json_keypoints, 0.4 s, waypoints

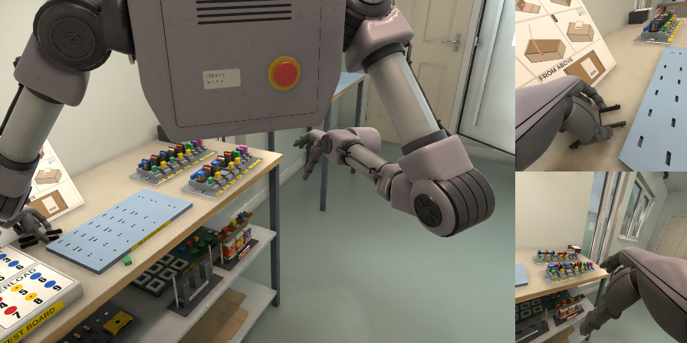R 316 -239 211, 45 38 -81, 89 -17 42, 96, tips 15 -12 123, 26 105 124, 5 106 125, -16 106 122, -40 102 103. L 460 500 14, 1 -41 -91, -99 -13 5, 19, tips 15 -23 124, 22 -69 126, 5 -44 66, -12 -42 58, -27 -38 53. Base. Camera -604 120 655, 87 -22 -44, -26 -97 -3
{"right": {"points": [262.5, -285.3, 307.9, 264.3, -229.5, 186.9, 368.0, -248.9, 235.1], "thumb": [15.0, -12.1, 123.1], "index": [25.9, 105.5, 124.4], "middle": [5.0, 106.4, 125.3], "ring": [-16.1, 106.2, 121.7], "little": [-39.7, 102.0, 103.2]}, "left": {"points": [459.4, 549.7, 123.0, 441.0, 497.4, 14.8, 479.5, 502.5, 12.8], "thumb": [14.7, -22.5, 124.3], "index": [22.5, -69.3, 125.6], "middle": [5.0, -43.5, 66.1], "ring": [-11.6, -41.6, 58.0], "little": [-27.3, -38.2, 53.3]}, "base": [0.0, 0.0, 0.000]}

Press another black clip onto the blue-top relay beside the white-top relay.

{"right": {"points": [262.4, -285.4, 308.0, 264.3, -229.6, 187.0, 368.0, -249.0, 235.2], "index": [25.9, 105.4, 124.4], "ring": [-16.1, 106.2, 121.8]}, "left": {"points": [456.5, 528.9, 163.7, 448.9, 484.6, 51.8, 473.2, 486.6, 52.0], "thumb": [15.8, -29.3, 123.3], "index": [22.4, -63.2, 124.3], "middle": [5.0, -44.6, 64.1], "ring": [-11.6, -42.7, 56.5], "little": [-27.2, -38.9, 52.3]}, "base": [0.1, -0.1, 0.000]}
